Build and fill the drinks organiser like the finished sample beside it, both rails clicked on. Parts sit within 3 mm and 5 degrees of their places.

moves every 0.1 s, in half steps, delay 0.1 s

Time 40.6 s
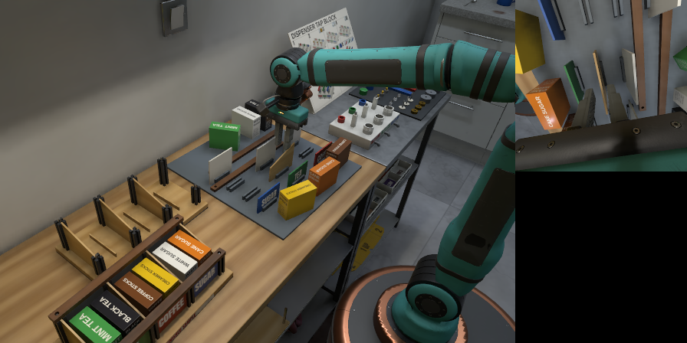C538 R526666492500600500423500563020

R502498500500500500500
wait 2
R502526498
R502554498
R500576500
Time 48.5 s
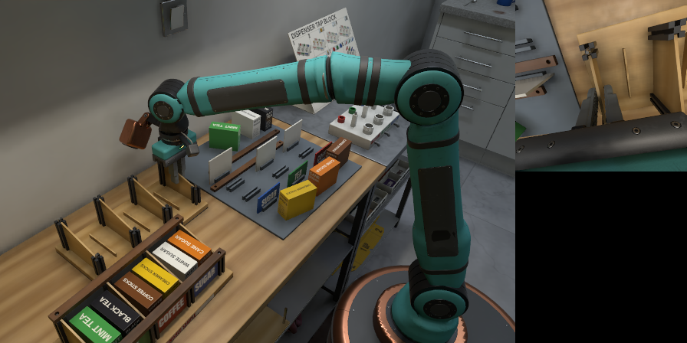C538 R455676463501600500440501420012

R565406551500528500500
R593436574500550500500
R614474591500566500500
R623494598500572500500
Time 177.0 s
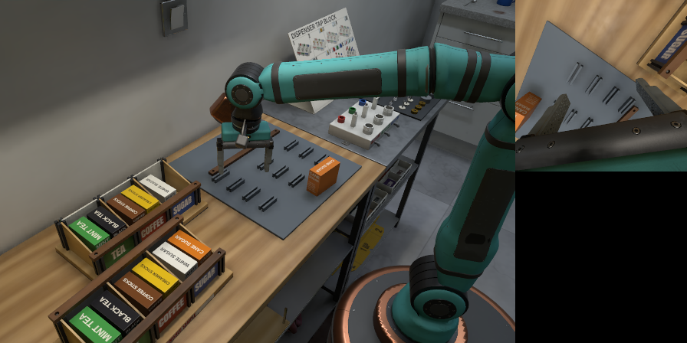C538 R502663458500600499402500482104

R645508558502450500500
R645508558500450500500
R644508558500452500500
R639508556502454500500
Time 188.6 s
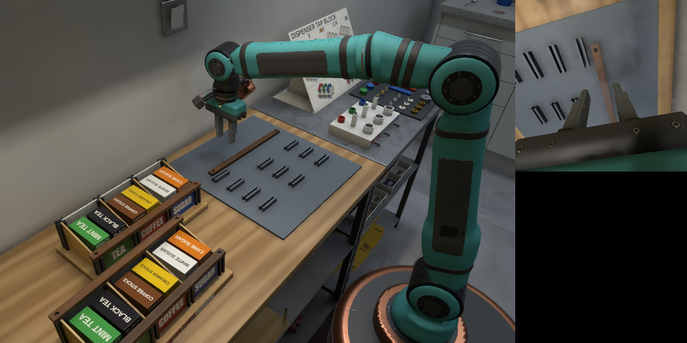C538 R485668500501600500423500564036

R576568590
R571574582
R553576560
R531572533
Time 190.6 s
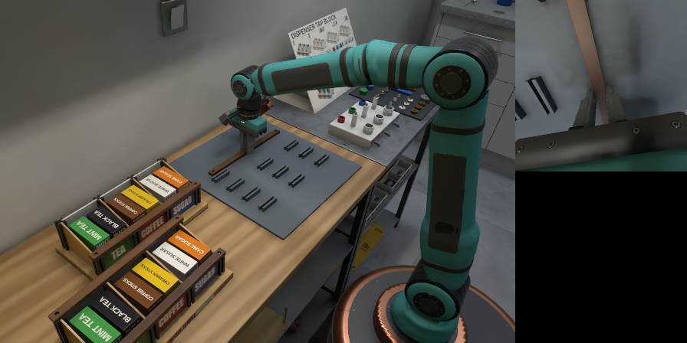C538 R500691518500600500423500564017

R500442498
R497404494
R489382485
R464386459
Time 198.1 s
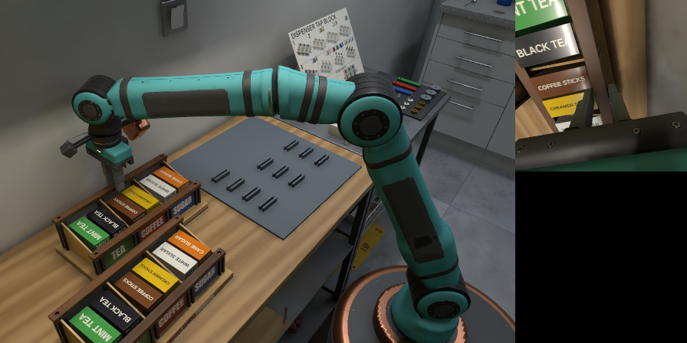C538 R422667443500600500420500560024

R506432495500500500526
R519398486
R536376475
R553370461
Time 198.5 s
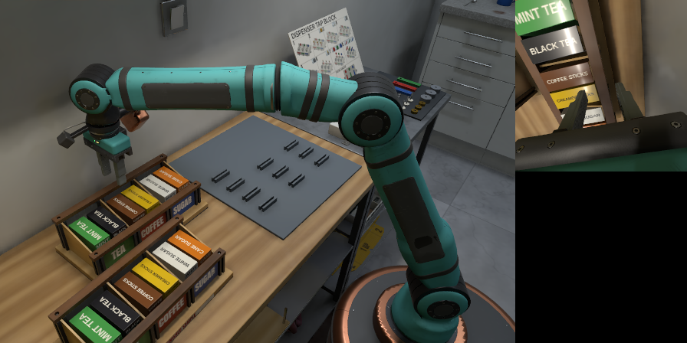C538 R422658442500600500420500560050

R564380452
R562404454
R551430461
R532458477
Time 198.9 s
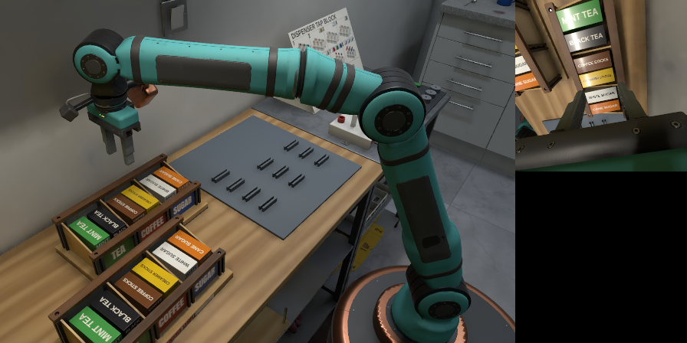C538 R430640436500600500420500560050

hold
hold
hold
hold
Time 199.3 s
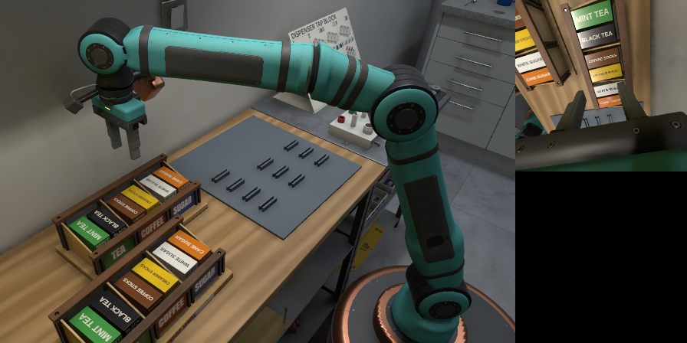C538 R435633432500600500420500560050

hold
hold
hold
hold
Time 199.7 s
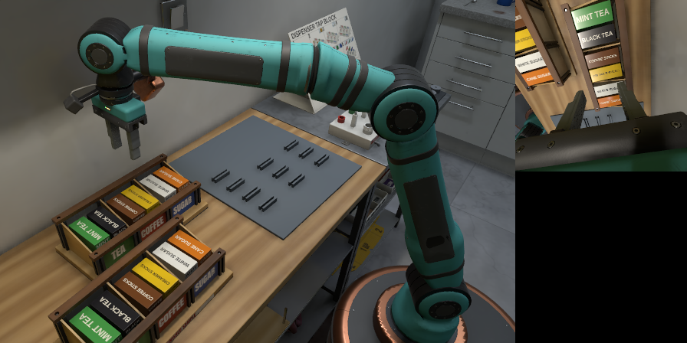C538 R435633432500600500420500560050

hold
hold
hold
hold
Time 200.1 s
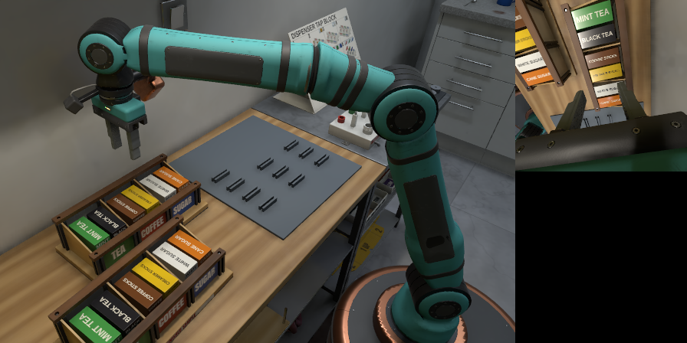C538 R435633432500600500420500560050

done
